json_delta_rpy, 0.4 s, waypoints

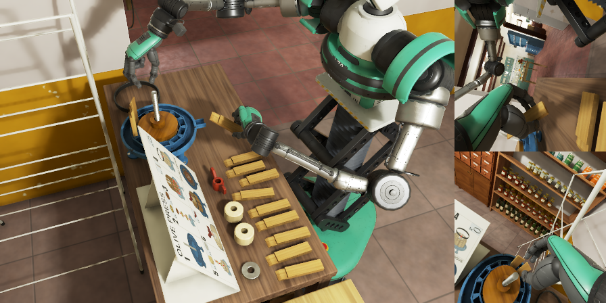R 627 -218 275, 5 14 -99, 100 -7 4, 23, tips 15 28 124, 24 66 126, 6 66 125, -10 40 65, -22 39 59. L 404 -69 121, 27 -59 -76, 66 69 -30, 24, tips 15 -26 125, 24 -65 125, 6 -65 125, -11 -43 55, -22 -42 51. Base. Camera 877 710 1018, -33 -59 -74, -88 47 2

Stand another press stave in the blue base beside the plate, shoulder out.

{"right": {"position": {"x": -40.2, "y": 34.0, "z": 6.6}, "rotation": {"roll": 4.3, "pitch": -3.6, "yaw": 29.5}, "thumb": {"thumb_x": 0.1, "thumb_y": -0.4, "thumb_z": 0.0}, "middle": {"middle_x": 0.9, "middle_y": 0.0, "middle_z": 0.0}, "ring": {"ring_x": -0.1, "ring_y": -0.7, "ring_z": -0.5}, "little": {"little_x": 0.2, "little_y": 0.0, "little_z": 0.1}}, "left": {"position": {"x": 19.6, "y": 4.9, "z": 22.4}, "rotation": {"roll": -9.4, "pitch": -8.9, "yaw": -8.4}, "grip": 0.10, "thumb": {"thumb_x": 1.3, "thumb_y": -10.6, "thumb_z": -2.7}, "index": {"index_x": -1.4, "index_y": 5.4, "index_z": -1.7}, "middle": {"middle_x": -0.3, "middle_y": 5.5, "middle_z": -1.9}, "ring": {"ring_x": 0.2, "ring_y": 0.5, "ring_z": 0.1}, "little": {"little_x": 0.5, "little_y": 0.0, "little_z": 0.0}}, "base": {"forward": -0.1, "left": -0.3, "turn_left": 0.0}}
